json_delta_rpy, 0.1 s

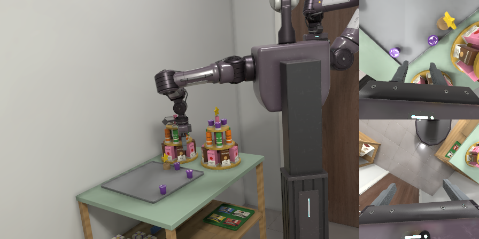R 375 -237 522, 0 0 -100, 0 100 0, 110. L 298 479 144, 0 0 -100, 100 6 0, 50. Base. Camera -1534 467 730, 97 1 -23, -1 -99 -10

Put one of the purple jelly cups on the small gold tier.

{"left": {"position": {"x": -17.8, "y": -2.6, "z": -14.8}, "rotation": {"roll": 0.0, "pitch": 0.1, "yaw": -0.4}}}
